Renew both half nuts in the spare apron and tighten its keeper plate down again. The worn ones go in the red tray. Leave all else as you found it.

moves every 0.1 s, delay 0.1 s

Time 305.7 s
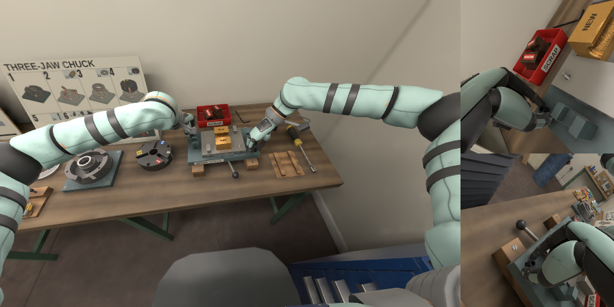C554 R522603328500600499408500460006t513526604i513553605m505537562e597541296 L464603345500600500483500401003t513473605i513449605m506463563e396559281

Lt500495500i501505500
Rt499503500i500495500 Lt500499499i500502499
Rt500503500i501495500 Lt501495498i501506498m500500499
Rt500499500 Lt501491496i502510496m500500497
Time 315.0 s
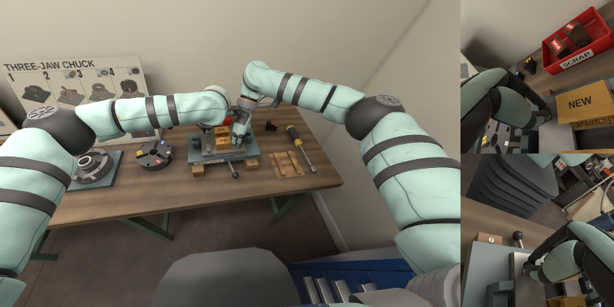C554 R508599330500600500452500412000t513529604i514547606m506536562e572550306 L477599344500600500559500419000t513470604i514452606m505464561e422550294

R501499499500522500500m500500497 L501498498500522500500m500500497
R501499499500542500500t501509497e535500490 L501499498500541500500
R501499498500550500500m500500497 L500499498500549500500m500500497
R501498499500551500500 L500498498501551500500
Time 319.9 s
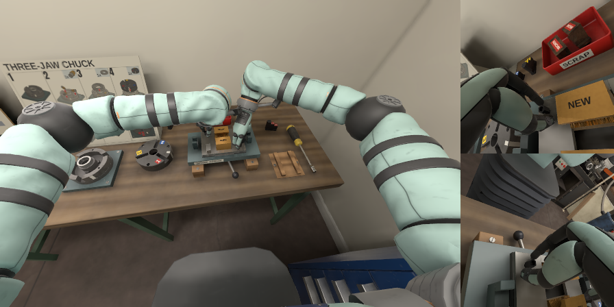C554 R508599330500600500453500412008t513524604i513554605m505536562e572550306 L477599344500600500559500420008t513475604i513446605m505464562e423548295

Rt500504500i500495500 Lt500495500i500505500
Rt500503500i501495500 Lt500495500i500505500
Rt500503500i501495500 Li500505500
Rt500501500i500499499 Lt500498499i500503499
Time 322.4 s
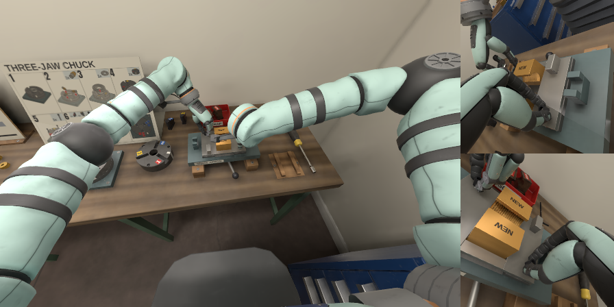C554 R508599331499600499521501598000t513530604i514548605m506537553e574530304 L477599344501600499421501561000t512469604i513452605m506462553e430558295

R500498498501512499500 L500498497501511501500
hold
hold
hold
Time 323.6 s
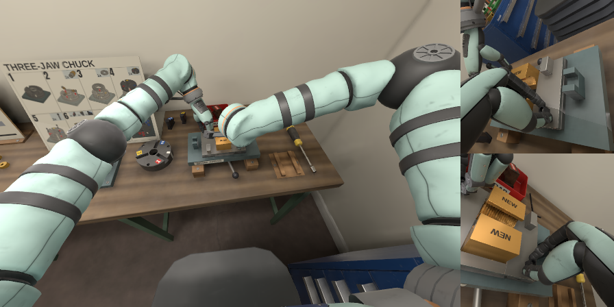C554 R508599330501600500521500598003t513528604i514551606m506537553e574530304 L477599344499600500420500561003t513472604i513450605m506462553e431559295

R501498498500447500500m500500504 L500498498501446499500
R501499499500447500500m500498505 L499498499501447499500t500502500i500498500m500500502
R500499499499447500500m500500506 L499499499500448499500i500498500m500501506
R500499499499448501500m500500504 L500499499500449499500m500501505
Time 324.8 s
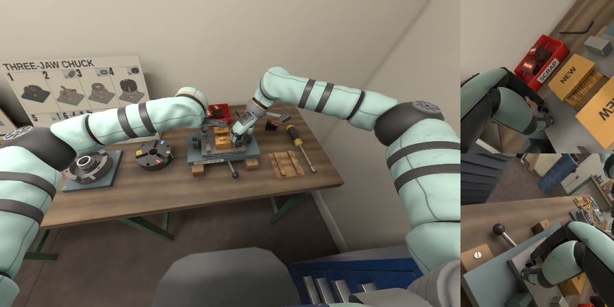C554 R509599330500600500418500443009t513525604i513555606m506537562e584551302 L477599343500600500517500401008t513476604i513446605m506465561e412557290

R499498499500471499500 L500497499500471501500m499499501
L500497499500490501500
R500499498501499499500
Lm500500501
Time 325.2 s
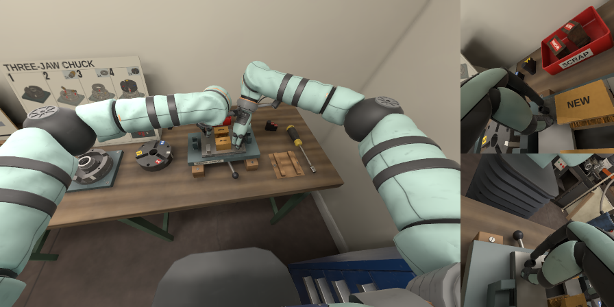C554 R508599330500600499452499412009t513525604i513555606m506537562e572551306 L477599344500600500559500420008t513476604i513446605m505464562e423550294

Rt500503500i500495499 Lt500498500i500503500
Rt500504500i501493499 Lt500496500i500505500
Rt500504500i501494500
Rt500504500i501496500 Lt500496500i500505500
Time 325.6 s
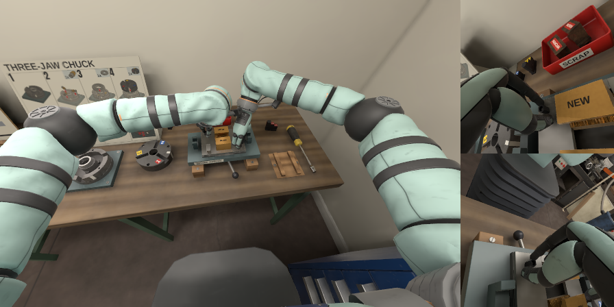C554 R508599330500600500452500412005t513526604i513551605m506537562e572551306 L477599344500600500559500420006t513474604i513448605m505464562e423550295

Rt500504500i500501500 Lt500496500
Rt500502500 Li500500499
Rt500503499i500495499 Lt500496500i500500499
Rt501507497i501490497m500500498 Lt500498499i501506498
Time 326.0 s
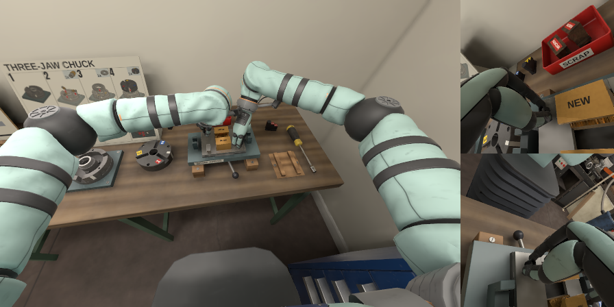C554 R508599330500600500452500412002t513529605i513550606m506537562e572551306 L477599344500600500559500419001t513471604i513450606m505464563e423550295

Rt501510496i502487496m500500497 Lt501495498i502510498m500500498
Lt501491496i502514496m500500497
R500498499500505500500m500500497 L500498498500505500500
R500498498500524500500 L500498498500524499500m500500497
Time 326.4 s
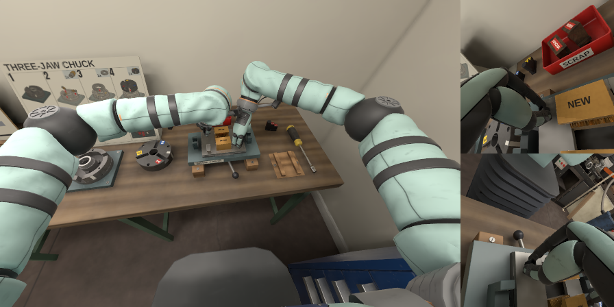C554 R508599330500600500451500413000t513530604i514548605m506537559e572551306 L477599344500600500558500419000t513470604i513452606m505464561e423550295

R500499498501542500500m500500497e535500490 L500499498500542499500m500500497
R500498498501550500500 L500498498500550500500
R501498498500552500500 L500498498500551500500m500500497
R501498499500551501500m500500498 L500499498500551499500
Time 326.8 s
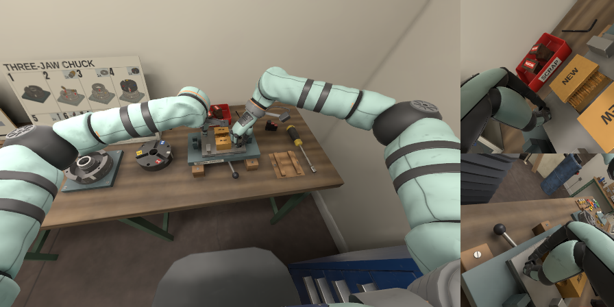C554 R508599330501600501409501458000t512530604i514548605m506537556e586550302 L477599344499600499500499400000t513469604i513451606m505463558e411557290

R501499499500551501500 L500498498500551499500
R501498499500550501500 L500498498500550499500m500500498
R501498498501549501500m500500498 L500498498500549499500
R501499498500549500500 L500498498500549499500
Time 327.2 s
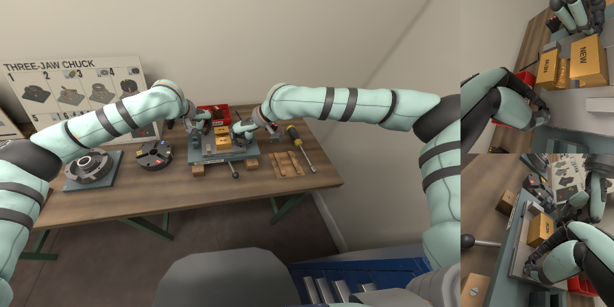C554 R509599330501600500406501533000t512531604i514548606m506537555e597542296 L477599344499600499430499429000t512469603i513451606m505463555e402561285

R500499498500549500500 L500498499500549499500m500499498
R500498498501550500500 L500498498500550500500
R500498498501551501500 L500498498500551500500
R500498499501552500500e463487516 L500498498500551500500
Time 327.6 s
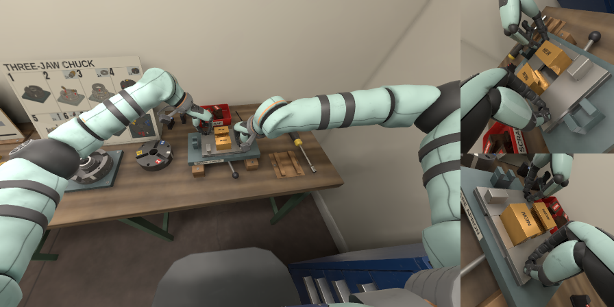C554 R508599330500600499454501589000t512531604i514549606m506537553e593538298 L477599344499600500400499497000t512469604i513451606m505462553e408564287

R500498498501552499500 L500498498500551500500
R500498498501551499500 L500498498500551500500
R500498498501549499500 L500498498500548500500
R500498498501532499500 L500498497501531501500
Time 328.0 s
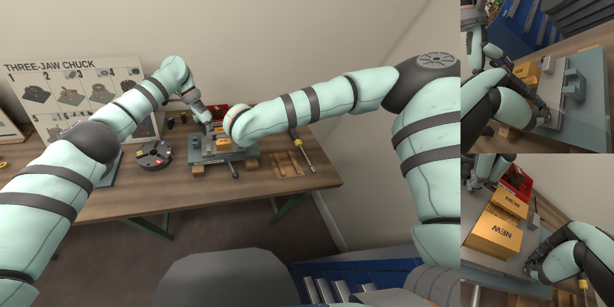C554 R509599330499600499530501595000t513530604i514548605m506537553e575531304 L477599344501600499427501568000t513470604i513452606m505462553e430558295

L500498497501511502500
hold
R500498498500500500500
Rt501507498i501491497m500501499 Lt501492498i502509497
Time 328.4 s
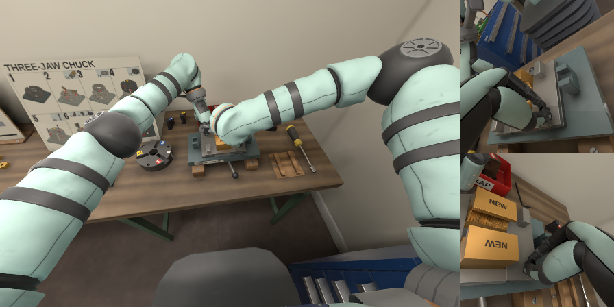C554 R508599330500600500548500588000t513530604i514548605m506537553e566527305 L477599344500600500441500581000t513470604i513452605m505462553e443554296

R500498498500498500500t500503499i500496499m500501500 L499498497500498500500t500497499i500503499
R500498498500495499500t500499500i500501500m500499500 L499498497500495500500t500501500i500499500
R500498498500487499500t500499500i500501500m500499501 L499498497501487500500t500501500
R500498498500477500500t500498500i500502500 L499498497501477500500t500502500i500498500
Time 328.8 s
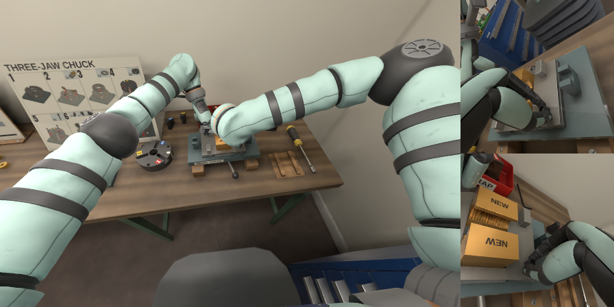C554 R508599330501600500542499591002t513529604i513550606m506537553e567527305 L477599344500600500436500577002t513471604i513451606m505462553e441554296

R500499499500463500500t500498500i500502500 L500498498500463500500t500502500i500498500
R500499499500452500500t500497500i500503500 L500498498500452500500t500504500i499496500
R501499499500448500500t500498500 L499498498500447499500i499497500
R501498499500446500500e541513483 L499499498500446499500t500502500i499497500m500500502e453508482
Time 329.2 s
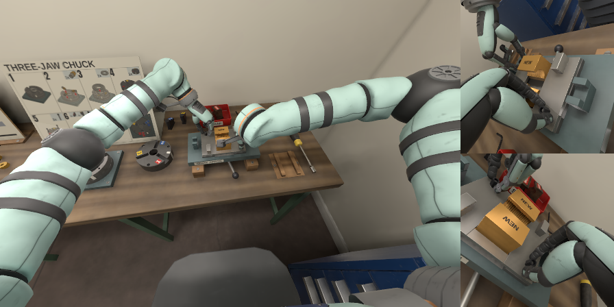C554 R508599330501600500484500599005t513527604i513552606m506537554e582535303 L477599344498600500404498527006t513474604i513448606m505462553e421561292

R500498498500446501500t500499500i500502499m500500502 L500499499500446499500i500498500m500499503
R500499499499448501500t500498500m500500505 L500498499501448499500m500500504
R501499500499449500500m500499506 L500498499501450499500m500503505
R500498501500451501500m499500505 L500499499500451499500m500501506
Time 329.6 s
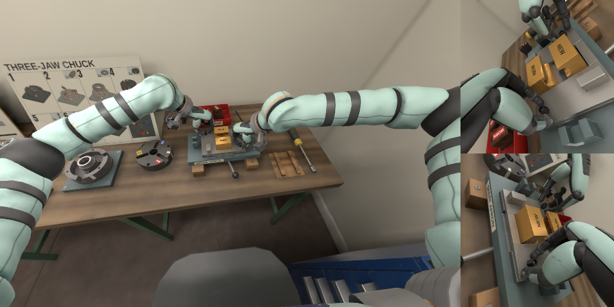C554 R509599330502600500417502556007t512525604i513554605m506537557e596538297 L477599344498600500414499448009t513475604i513445606m505462556e403561286

R499498501500450501500t500499501m499500504 L500499499500450499500
R499498500500448501500 L500498499500448499500
R499498499499446501500i499500500m500500502 L500498499500446499500m500500502
R500498498499445500500 L501498499500445500500
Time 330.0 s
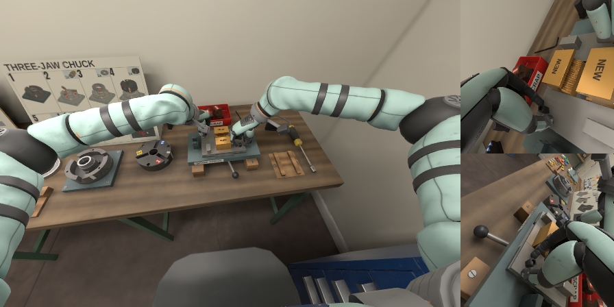C554 R509599331501600501402501481009t512524605i513555605m505536561e593545298 L477599344500600499476499403008t513476604i513445606m505463561e403556287

R499499498500446500500 L500498499500446501500
R499498498500446500500 L500498499500446501500
R499498498500460499500 L500497499501460501500
R499498499501483499500 L500497498501483501500
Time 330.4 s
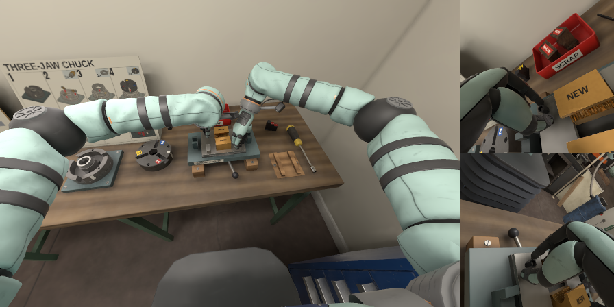C554 R508599330499600500445499416009t512524605i513555605m505536562e577550305 L477599344501600500552500415008t513476604i513445606m505464562e419550293

R500498498501496499500
hold
Rt500502500i500501501 Lt500501501i500502500
Rt500506500i500496501 Lt500496501i501506500
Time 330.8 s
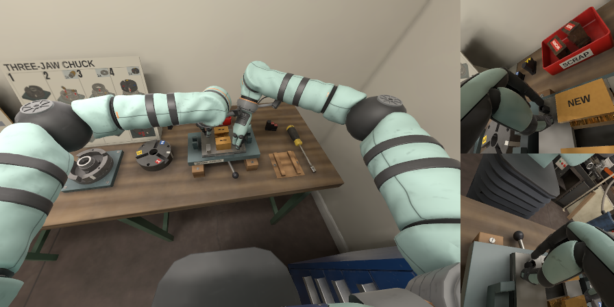C554 R508599330500600500452500412009t512524605i513555605m505536562e573550306 L477599344500600501559500419008t513476604i513445606m505464562e422547295

hold
Rt501506500i501493500 L500498499500499500500t500494500i501507500
Rt500506500i501492500 Lt500494499i500502499
Rt500501499i501492499 Lt500494499
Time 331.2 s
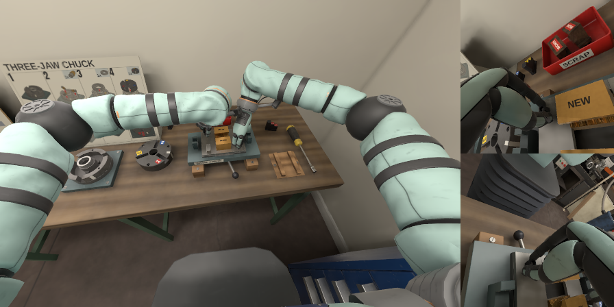C554 R508599330500600500452500412002t513529605i513551606m505536562e573550306 L477599344500600500560500420002t513471605i514450606m505464562e423547295

Rt500502499 Lt500497500i500503499
Rt501507497i501493497 Lt500496499i501509498m500500499
Rt502513496i502491496m500500498 Lt500493497i502513496m500500497
Rt501512497m500500497 Lt501490496i503515495
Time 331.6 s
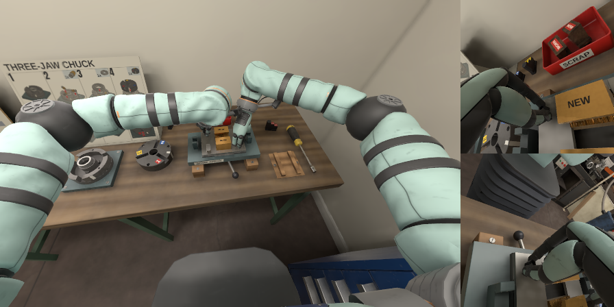C554 R508599330500600500452500412000t512529605i513548606m505536562e573550306 L477599344500600500560500420000t513469605i513450606m505464562e423547295

Lm500500497
R500498498500514500500t501510497i501491497m500500497e509498498 L500499498500514500500m500500497
R500498498500535500500m500500497 L500499498499535500500
R500499498501547500500 L500499498499547500500m500500497
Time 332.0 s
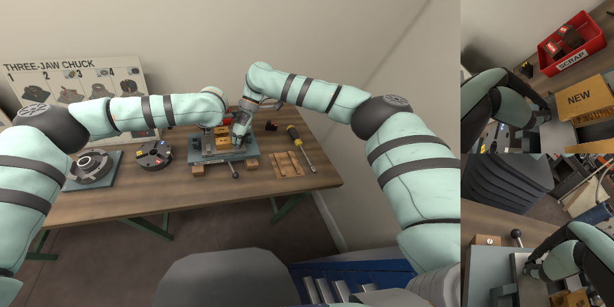C554 R508599330501600500438501421000t512530605i514548606m505536559e575549305 L477599344500600500545500411000t512469604i515452606m505463558e421549294

R500499499501551500500 L500499498500550499500
R500498499500551501500t503512496i502489496m500500497 L500499498501551499500
R500498499500551501500t502513496i502488496e528481486 L500499498501551499500i500513495m500500498
R501499499501551501500i502487496 L500499498500551499500
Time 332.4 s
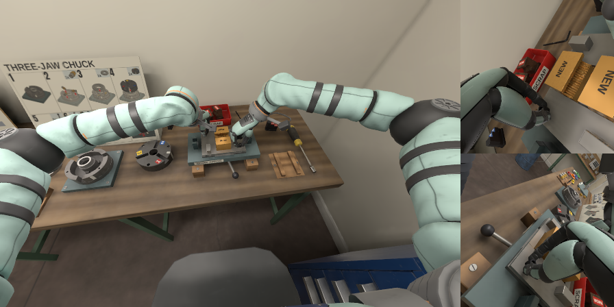C554 R508599330501600500401502487000t512531605i514548606m505537556e591547299 L477599344499600500471500404000t512469604i515452606m505463556e406557288

R501499499501549501500m500501498 L500499498500550500500
R500499498500548501500t502512496i502487495 L499499499500549500500t503490497m500499498
R500499498500548500500 L499499499499548499500
R500499499500549500500 L500499499499549499500
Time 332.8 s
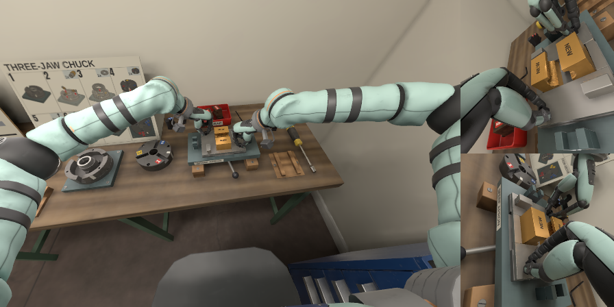C554 R509599330501600500419501558000t512532605i513549606m505538553e596536296 L477599344499600500413499451000t513469604i513451606m506463554e402560285

R500498499501551500500 L500499498499550500500
R500498499501552500500 L500498498500551500500
R500498499501551500500 L500498498500551500500
R500498499501551499500 L500498498500551500500
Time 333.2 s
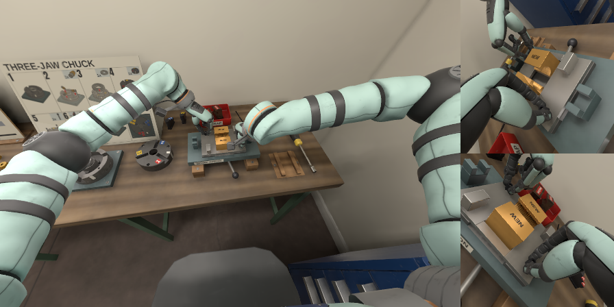C554 R508599330499600499483500598000t513532605i514549606m505538553e587534301 L477599344500600500403500526000t514469604i513452606m506462553e414561290

R500498499501551499500e447477510 L500499498500551500500
R500498499501542499500 L500498497501541500500
R500497499500521498500 L500498497501521501500
hold
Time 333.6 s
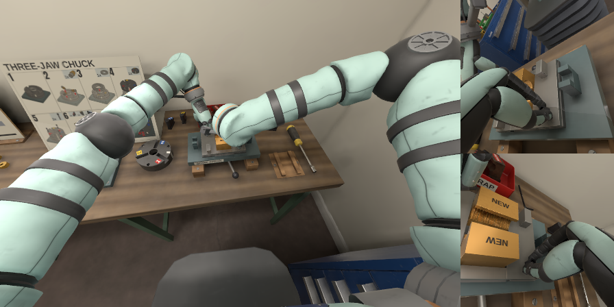C554 R508599330499600501547500589000t513531605i514549606m505538553e567525305 L478599344502600500439501580000t514470605i513452606m506462553e439554296

R500498499500501499500
hold
Lt499489496i502512496
hold
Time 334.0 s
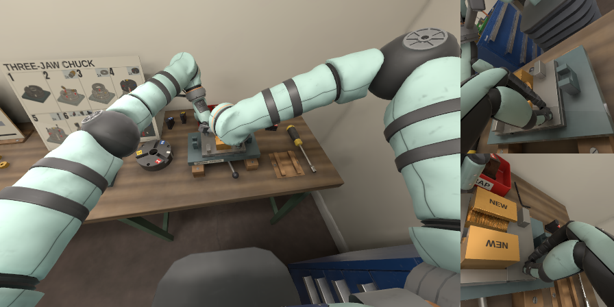C554 R508599330501600501548499588000t513531605i514549606m505538553e564524305 L478599344500600500441500580000t514470605i513452606m506462553e443553296

hold
L499498496
hold
hold
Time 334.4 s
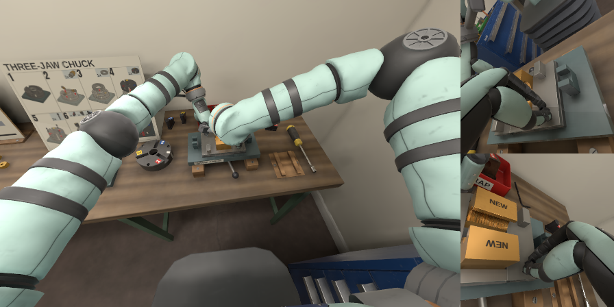C554 R508599330501600500548499588000t513531605i514548606m505538553e564524305 L477599344500600500441500580000t513470604i513452606m506462553e442554296

R501498498500498500500t501510497i501489497 L500498497500498500500t501491497i502510496
R501498498500494500500t500504499i500496499 L500499497500494500500t501497499i501504499
R500498499500486500500t500499500i500501500 L500499496500486500500t500501500i500499500
R500499499500476500500t500499500 L499498497500476500500t500501500e469516496
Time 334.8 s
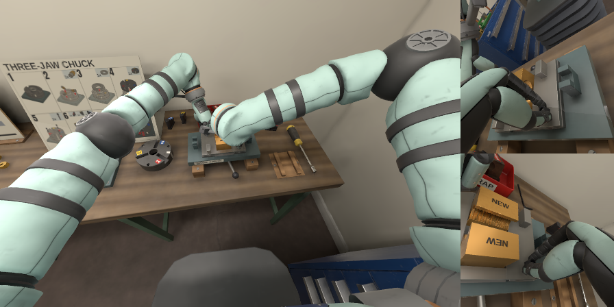C554 R508599330501600500542499591000t513530605i513549606m505538553e566525305 L477599343500600500435500576001t513471605i514452606m506462553e439554296

R500499498500462500500t500498500i500502500 L499498498500462500500t500501500i499498500
R501499498499451500500t500498500i500502500 L500499498500451500500t500501500i499497500
R501498499499447500500t500495499i500504499m500500501 L500499498500447500500t501504500i499493500m500500501
R500499499500446500500i500505499m500500502 L499498498500446500500t501505499m500502503
